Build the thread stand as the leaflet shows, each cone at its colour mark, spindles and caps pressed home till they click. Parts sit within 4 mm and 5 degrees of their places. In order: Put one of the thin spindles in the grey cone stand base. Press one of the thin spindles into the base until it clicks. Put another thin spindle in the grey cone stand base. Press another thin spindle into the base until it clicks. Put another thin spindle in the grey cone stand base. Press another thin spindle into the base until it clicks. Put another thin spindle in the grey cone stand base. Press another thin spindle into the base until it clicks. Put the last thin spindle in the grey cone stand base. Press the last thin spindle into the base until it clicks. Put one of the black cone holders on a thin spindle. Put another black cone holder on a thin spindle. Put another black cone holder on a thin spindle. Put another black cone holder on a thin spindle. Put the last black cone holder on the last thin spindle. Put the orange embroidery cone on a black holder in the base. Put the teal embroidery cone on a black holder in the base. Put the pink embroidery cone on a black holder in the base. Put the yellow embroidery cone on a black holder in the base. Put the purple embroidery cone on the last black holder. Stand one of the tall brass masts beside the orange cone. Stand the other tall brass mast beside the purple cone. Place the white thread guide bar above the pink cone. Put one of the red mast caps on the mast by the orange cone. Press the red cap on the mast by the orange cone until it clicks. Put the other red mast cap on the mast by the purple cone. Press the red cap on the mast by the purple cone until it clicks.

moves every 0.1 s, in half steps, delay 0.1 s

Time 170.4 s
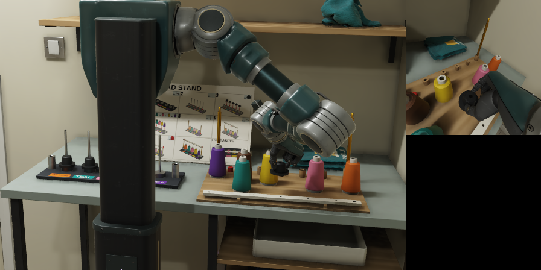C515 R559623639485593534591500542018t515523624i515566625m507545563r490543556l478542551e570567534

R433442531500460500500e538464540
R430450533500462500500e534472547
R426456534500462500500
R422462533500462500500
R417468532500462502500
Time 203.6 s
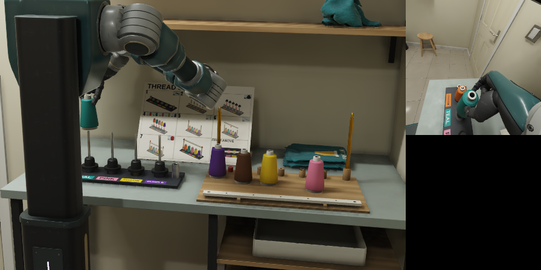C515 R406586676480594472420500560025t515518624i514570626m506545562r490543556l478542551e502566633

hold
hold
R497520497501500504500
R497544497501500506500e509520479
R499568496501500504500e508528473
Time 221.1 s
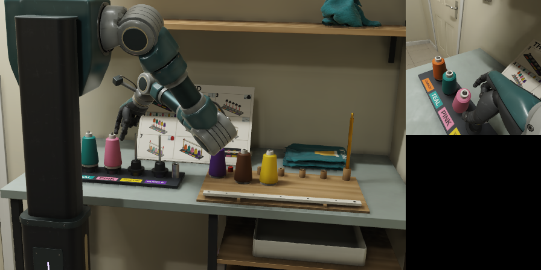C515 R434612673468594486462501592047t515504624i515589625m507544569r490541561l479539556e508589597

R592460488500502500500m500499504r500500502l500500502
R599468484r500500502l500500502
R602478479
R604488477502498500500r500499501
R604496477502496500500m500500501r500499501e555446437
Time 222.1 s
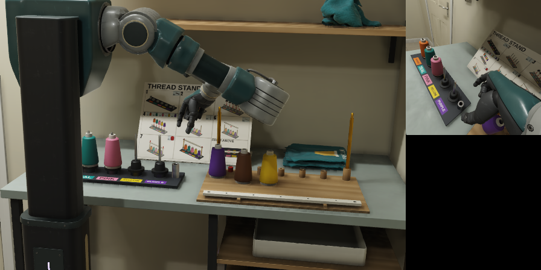C515 R488603664468594487461500592049t515503624i515590625m507543575r490540566l478539559e538562572

R606508489
R605512491
R603514494
R604516495
R604518495
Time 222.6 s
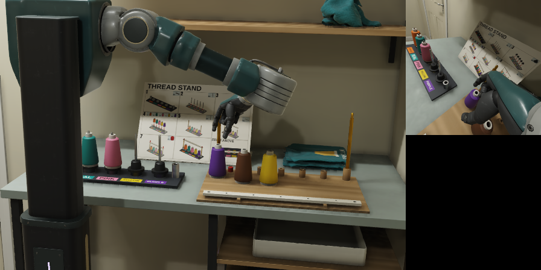C515 R514606662468594486461500592049t515503624i515590625m507543575r490540566l478539559e541554566

R604520495502500500500
R604522495
R598522495
R588522497
R567520498
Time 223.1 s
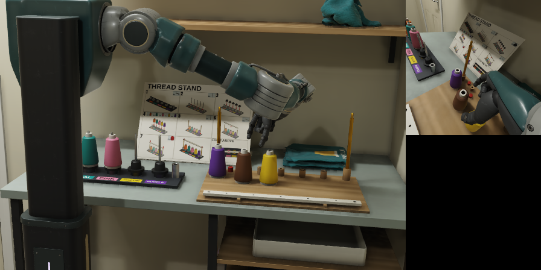C515 R545612661468594487461500592049t515503624i515590625m507543575r490540566l478539559e540557570

R545516497
R524510496
hold
hold
hold
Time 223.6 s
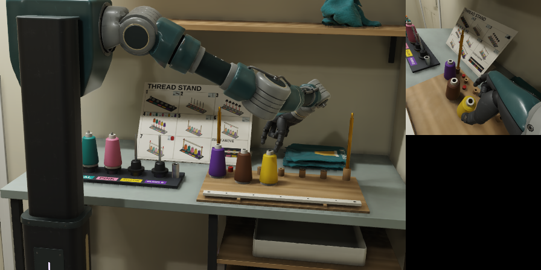C515 R554615660468594487461500592049t515503624i515590625m507543575r490540566l478539559e539559577

hold
R501512498t500503500i500497500
R504524499t500505500i500495500
R504532501i500495500
R502530501t500504500i500495500
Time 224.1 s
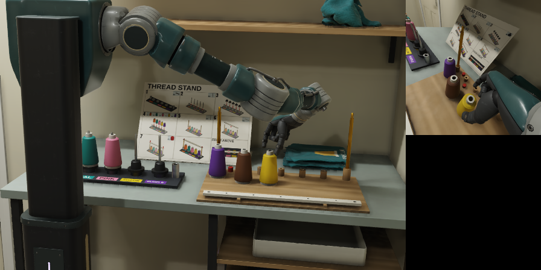C515 R555619660468594486461500592044t515506624i515586625m507543575r490540566l478539559e538561578

R500528498t500504500i500495500
R497522497t500504500i500495500
R497512497t500504500i500495500
Rt500504500i500495500
Ri500495500
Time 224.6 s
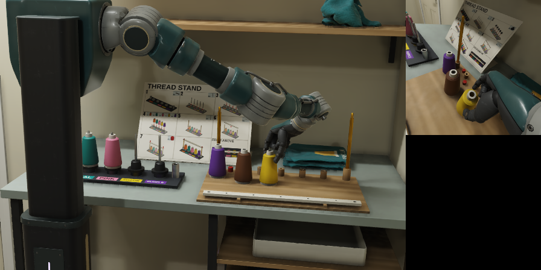C515 R556625661469594486461500592034t515512624i515579625m507543575r490540566l478539559e537564581

Rt500504500i500495500
Rt500504500i500495500
Rt500504500i500495500
Rt500504500i500495500
Rt500504500i500499500
Ri500496499
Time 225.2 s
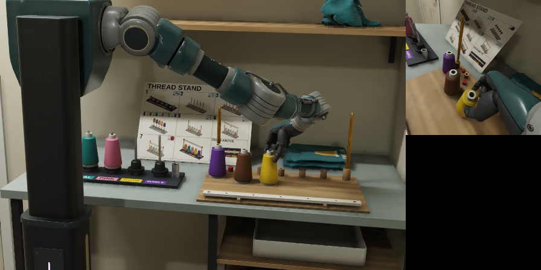C515 R556625661469594486461500592025t515517625i515572626m507543575r490540566l478539559e537564581

Rt501508499i501491498m500500498r500500498l501500499
Rt501513498i502485497m500500497r500500497l501500497
Rt501514497i502485497m500500497
Rt501516497i502485497m500500497r500500497l501500497
Rm500500497r500500497
Rm500500497l500500498
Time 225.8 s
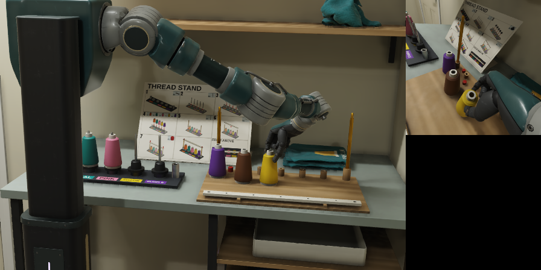C515 R556625661469594486461500592023t515519624i515570625m507543571r490540563l479539556e537564581

Rm500500497r500500497l500500498
R496486501
R498470507m500500497r500501497l500501498
R498448517502498500500
R494432526m500500497
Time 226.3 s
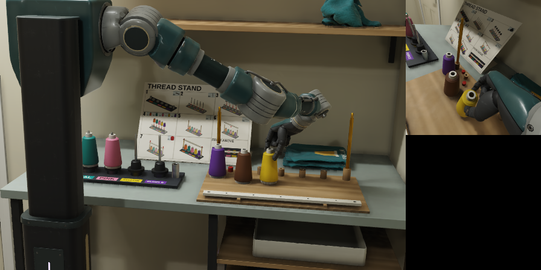C515 R556622661469594486461500592023t515519624i516570626m507543567r490540559l479539553e537563581

R486418534500498500500m500501498r499501498l500501499
R474410537
R460410532500498500500e511472512
R446416523m500501499r500502499l500501499
R429426513
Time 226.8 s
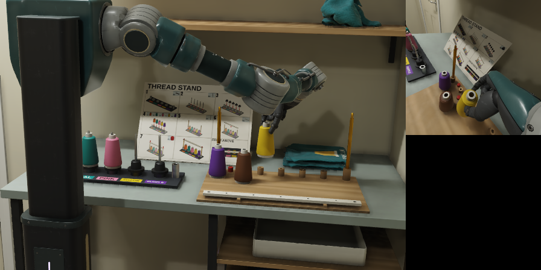C515 R551602671469594486459500591024t515519624i516570626m507544564r490542556l478541551e540557585

R413436505
R403450497
R399460491
R397470490
R392480489
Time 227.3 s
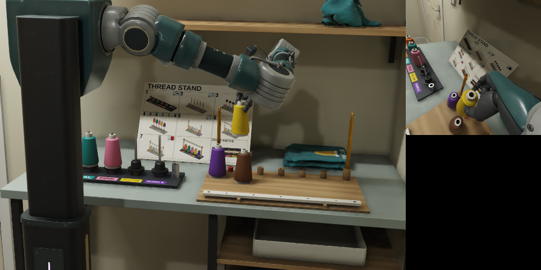C515 R529587673469594486459500591024t515519624i516570626m507545563r490543556l478542551e542553578

R392486489498502500500e502496489
R392490487e501498496
R392492489
R390494489
R391492491
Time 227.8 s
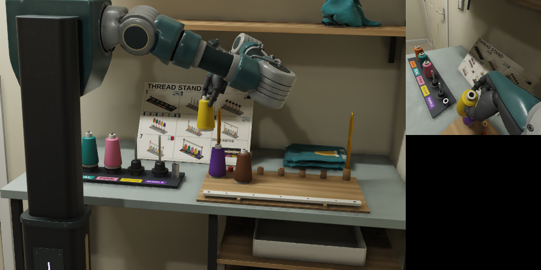C515 R501583670469594486460500592024t515519624i516570626m507545563r490543556l478542551e542552577

R389490494500498500500
R392492497
R392494497
R391500500
R393504499
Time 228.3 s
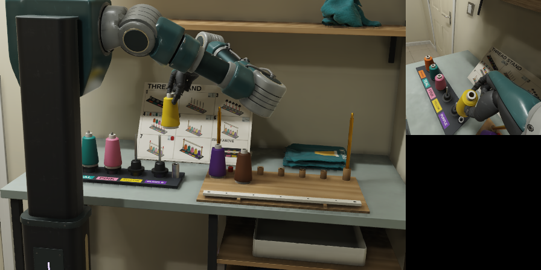C515 R472582669469594486459500591024t515519624i516570626m507545563r490543556l478542551e537561587

R403508501502502500500
R418512499
R438514499500502502500
R461512499
R479508499500502500500
